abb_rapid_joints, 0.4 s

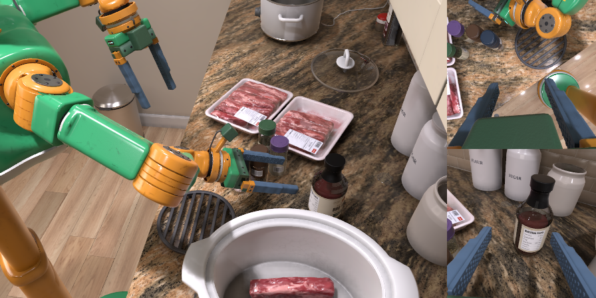R joints 64 66 -113 115 -19 -79 -59, 443 -341 131, 84 -43 -34, -44 -90 4, 80. L joints 98 -7 -68 96 -92 95 -152, 284 -123 290, 15 -30 -94, -96 -25 -7, 62. Torso joints 945. Camera 22 -729 716, 42 61 -67, 80 -59 -3
T_ROB_R: MoveAbsJ [63.7,66.2,-113.1,115.5,-18.8,-78.7,-58.8], vmax, fine, tool0;
T_ROB_R: g_MoveTo 80.0;
T_ROB_L: MoveAbsJ [98.4,-7.1,-67.6,96.4,-92.4,95.3,-152.0], vmax, fine, tool0;
T_ROB_L: g_MoveTo 62.0;
Set_torso [944.7];

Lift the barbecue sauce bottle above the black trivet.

T_ROB_R: MoveAbsJ [59.5,58.1,-110.5,100.4,-13.5,-76.9,-51.9], vmax, fine, tool0;
T_ROB_L: MoveAbsJ [98.5,-7.1,-67.5,96.6,-92.3,95.3,-151.8], vmax, fine, tool0;
